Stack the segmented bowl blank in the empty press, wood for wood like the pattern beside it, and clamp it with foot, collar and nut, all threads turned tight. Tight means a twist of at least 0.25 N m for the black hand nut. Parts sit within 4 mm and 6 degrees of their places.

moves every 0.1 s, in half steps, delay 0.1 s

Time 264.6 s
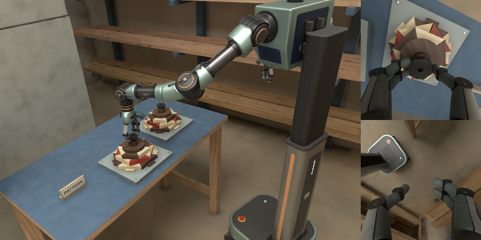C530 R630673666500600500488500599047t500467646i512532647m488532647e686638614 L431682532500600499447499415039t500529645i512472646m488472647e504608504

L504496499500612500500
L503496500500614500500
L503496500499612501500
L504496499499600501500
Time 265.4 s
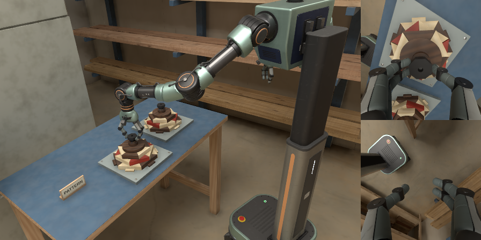C530 R630673666500600500488500599047t500467646i512532647m488532647e686638614 L431682532500600499403500524039t500529645i512472646m488473646e504608504

hold
Lt500490498i500506499m500508499
Lt500496499i500503499m500503499
Lt500501500i500499500m500499500
L504496499499494501500t500502500i500498500m500498500
L504496499499468501500t500503500i500497500m500497500
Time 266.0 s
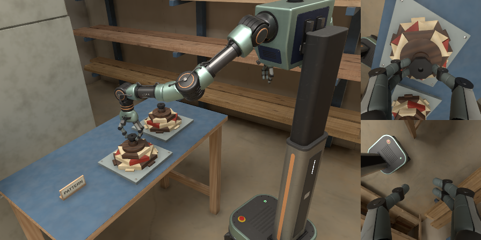C530 R630673666500600500488500599047t500467646i512532647m488532647e686638614 L431682532500600499403500523043t500531645i512471646m488471647e504608504

L501496499500438500500t500503500i500496500m500496500
L503496500501412501500t500504500i500495500m500494500
L503498500501394501500
L504498499501390501500m500497500
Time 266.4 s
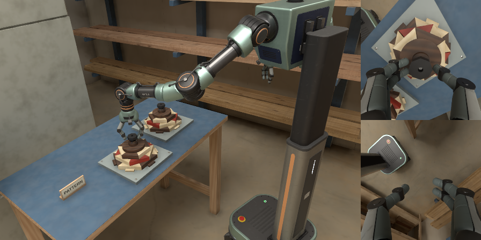C530 R630673666500600500488500599047t500467646i512532647m488532647e686638614 L431681532500600499408499461052t500535645i512466646m488466647e504608504

L503496500501390501500
L504496499501388499500
L504498499501388499500
L503498500501386501500
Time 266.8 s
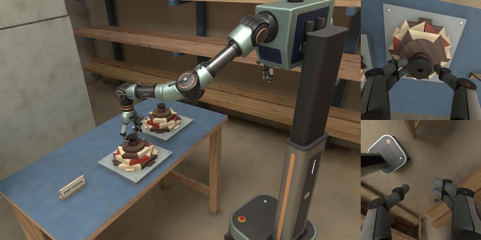C530 R630673666500600500488500599047t500467646i512532647m488532647e686638614 L431681532501600499468500405053t500536645i512466646m488465647e504608504

L503498500501388501500
L504496499500386500500
L504496499500388500500
L504496502501388501500
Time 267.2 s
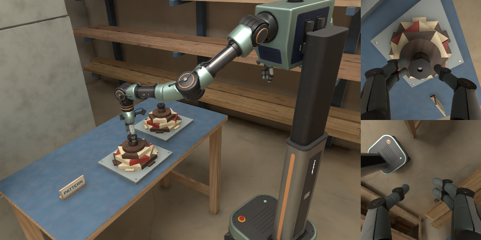C530 R630673666500600500488500599047t500467646i512532647m488532647e686638614 L431681532500600500550500413053t500536645i512466646m488465647e504608503

L503498500501388501500
L503498500500390500500
L503498500501388499500
L503496500501388501500
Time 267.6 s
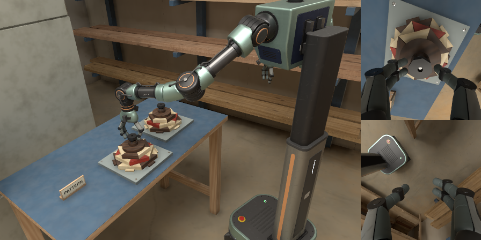C530 R630673666500600500488500599047t500467646i512532647m488532647e686638614 L431682532500600500598500480053t500536645i512466646m488465647e504608503

L503496500501386501500
L503496500501388501500
L503498500500388500500
L503498500500386500500
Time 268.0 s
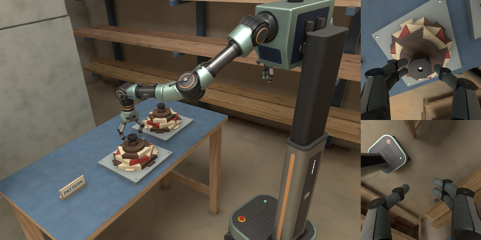C530 R630673666500600500488500599047t500467646i512532647m488532647e686638614 L431681532499600500579501561053t500536645i512466646m488465647e504608503

L503498500501386501500
L501496499501388501500
L501496499500388500500
L501496499500390500500t500497500i500503501m500503500
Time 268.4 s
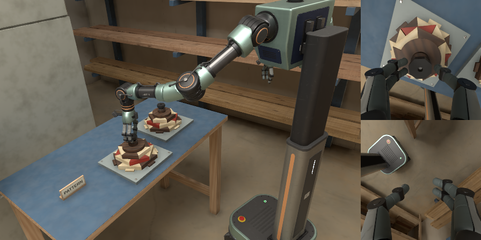C530 R630673666500600500488500599047t500467646i512532647m488532647e686638614 L431681532499600499506501600053t500536645i512466646m488465647e504608503

L503498500501402501500t500495500i500504501m500505500
L503498500501420501500t500495500i500505500
L503496497500452500500t500495500i500505500m500505500
L503496497500482500500t500498500i500502500m500501500
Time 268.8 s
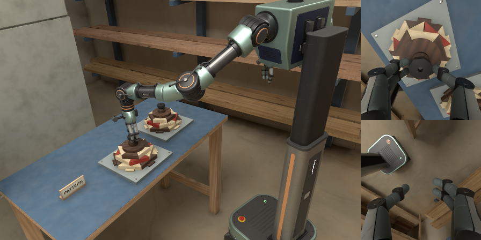C530 R630673666500600500488500599047t500467646i512532647m488532647e686638614 L431681532499600499450500586044t500531646i512470647m488470647e504608503

Lt500492498i500506499m500506499
L503498500500504500500t500484495i500510497m500511497
L503498500500530500500t500481494i500513496m500514496
L504496499500560500500t500483495i500512497m500512497
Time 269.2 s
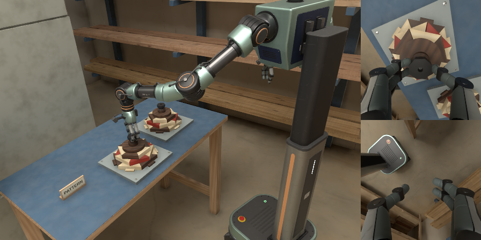C530 R630673666500600500488500599047t500467646i512532647m488532647e686638614 L431682532499600499456500590040t500529645i512472646m488472646e504608504

L504496499500586500500t500483495i500513497m500513497
L504496499500602500500i500512497m500512497
L504496499500610500500t500484496
L504496499500612500500i500511498
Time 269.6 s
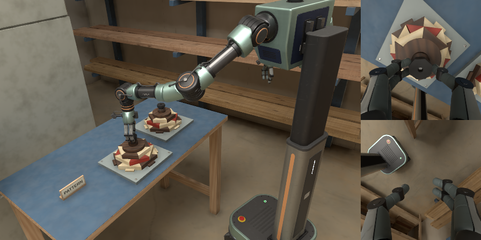C530 R630673666500600500488500599047t500467646i512532647m488532647e686638614 L431682532499600500528500596040t500529645i512473646m488472646e504608503

L504496499500612500500m500511498
L504496499499614501500t500485496
L504496499499614501500
L504496499500614500500t500486496i500510497
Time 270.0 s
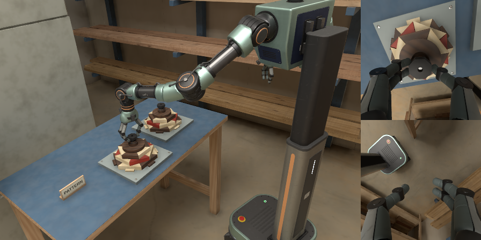C530 R630673666500600500488500599047t500467646i512532647m488532647e686638614 L431682532499600500591501542040t500529645i512472646m488472646e504608502

L504496499500612500500t500487497i500510498m500510498
L504496499500612500500t500488497
L504496499499614499500i500509498
L504496499497612500500
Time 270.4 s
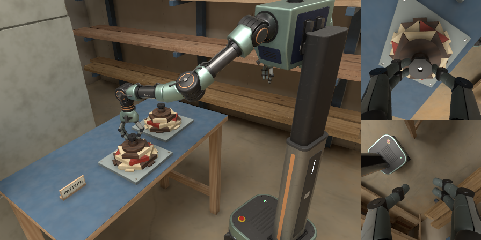C530 R630673666500600500488500599047t500467646i512532647m488532647e686638614 L431682532500600500592500460040t500529645i512472646m488472647e504608503

L504498499499612501500
L504496499500614500500t500489497
L503496500499612499500m500509498
L503498500499610499500
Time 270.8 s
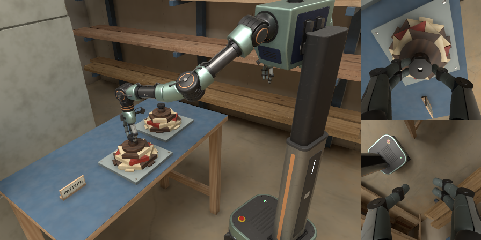C530 R630673666500600500488500599047t500467646i512532647m488532647e686638614 L431682532500600500531500405040t500529645i512472646m488472647e504608503

L503496500500614500500
L504496499500612500500
L504496499499612501500
L503496500499614501500
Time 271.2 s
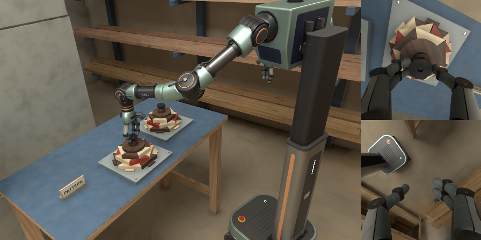C530 R630673666500600500488500599047t500467646i512532647m488532647e686638614 L431682532500600500448500415040t500529645i512472646m488472646e504608503

L503496500499612501500
L503496500499612501500
L503496500499612499500
L503496500499600499500
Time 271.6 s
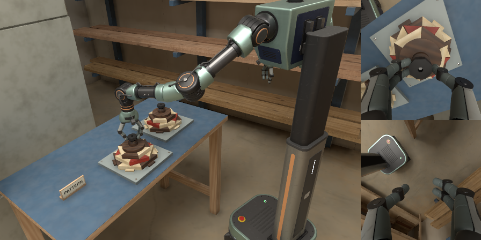C530 R630673666500600500488500599047t500467646i512532647m488532647e686638614 L431682532500600499401500483040t500529645i512472646m488472646e504608504

L503498500499582501500t500487497m500510498
L504496499500552503500
L504496499501520501500
L504496499500504500500
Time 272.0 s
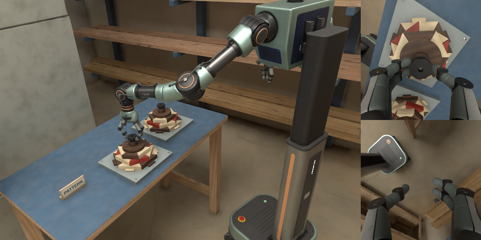C530 R630673666500600500488500599047t500467646i512532647m488532647e686638614 L431682532499600499403499523040t500530645i512473646m488472646e504608503

hold
Lt500489497i500507498m500507498
Lt500496499i500503499m500503499
L503496500500500500500t500501500i500499500m500499500
Lt500502500i500498500m500498500
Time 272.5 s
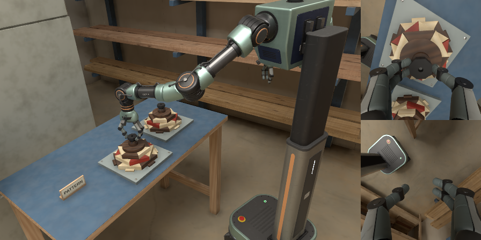C530 R630673666500600500488500599047t500467646i512532647m488532647e686638614 L431682532500600499403500523041t500530645i512472646m488472646e504608504

L503498500500498500500t500503500i500497500m500497500
L504498499500474500500t500504500i500496500m500496500
L504498499500444500500t500504500i500495500m500495500
L503496497500416500500
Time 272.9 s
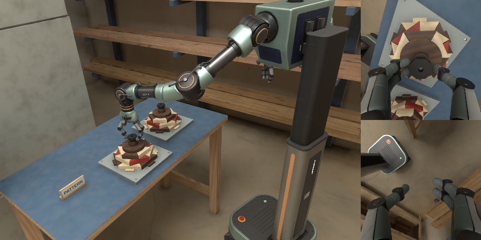C530 R630673666500600500488500599047t500467646i512532647m488532647e686638614 L431682532500600499400500510048t500534645i512469646m488468646e504608504

L501496499500396500500i500497500
L503496500500388500500
L504498499501388501500
L504498499501386501500
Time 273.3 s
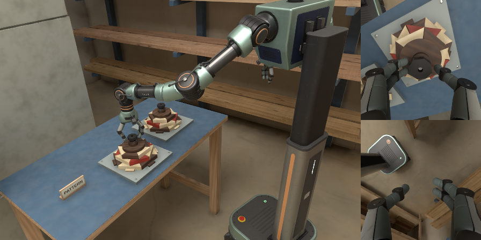C530 R630673666500600500488500599047t500467646i512532647m488532647e686638614 L431682532501600499422500438053t500536645i512466646m488466646e504608504

L504496499500386500500
L504496499500388500500
L503498500500386500500
L503498500500386500500
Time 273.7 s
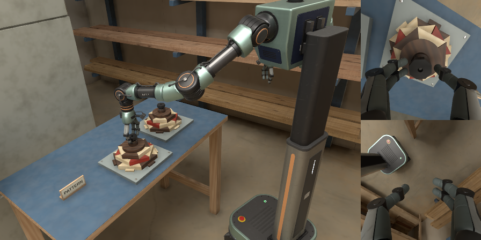C530 R630673666500600500488500599047t500467646i512532647m488532647e686638614 L431682532501600500495500400053t500536645i512466646m488465646e504608504

L503496500500388500500
L504496499500390500500
L504498499501388501500
L503498500501386501500
